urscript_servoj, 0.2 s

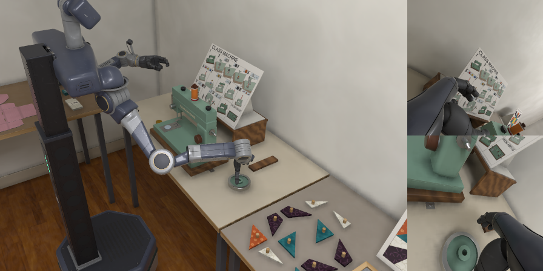R joints 67 54 -56 54 78 -79 -73, 509 -456 846, 1 1 -100, 71 71 2, 96, tips 15 -19 119, 21 112 120, 4 113 121, -13 114 117, -28 111 97. L joints 82 43 -69 91 122 -61 18, 491 225 1093, 1 -100 0, -100 -1 2, 62, tips 15 -8 125, 24 -85 126, 6 -85 126, -10 -40 66, -22 -39 60. Torso joints 596. Base. Camera -303 -1429 1879, 45 70 -56, 84 -54 1
servoj([1.1682, 0.9454, -0.9745, 0.9363, 1.3685, -1.3750, -1.2826]) # right
rq_move(0) # right
set_thumb([0.015, -0.019, 0.119]) # right
set_index([0.021, 0.112, 0.120]) # right
set_middle([0.004, 0.113, 0.121]) # right
set_ring([-0.013, 0.114, 0.117]) # right
set_little([-0.028, 0.111, 0.097]) # right
servoj([1.4353, 0.7443, -1.2080, 1.5883, 2.1265, -1.0658, 0.3137]) # left
rq_move(91) # left
set_thumb([0.015, -0.008, 0.125]) # left
set_index([0.024, -0.085, 0.126]) # left
set_middle([0.006, -0.085, 0.126]) # left
set_ring([-0.010, -0.040, 0.066]) # left
set_little([-0.022, -0.039, 0.060]) # left
set_torso([0.596])
set_base([0.000, 0.000, 0.0000])

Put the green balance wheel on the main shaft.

servoj([1.1674, 0.9416, -0.9751, 0.9340, 1.3658, -1.3700, -1.2880]) # right
set_thumb([0.015, -0.020, 0.119]) # right
set_index([0.021, 0.113, 0.120]) # right
set_ring([-0.013, 0.114, 0.118]) # right
set_little([-0.028, 0.111, 0.098]) # right
set_thumb([0.015, -0.009, 0.125]) # left
set_little([-0.021, -0.039, 0.060]) # left
set_base([0.000, 0.000, -0.0002])
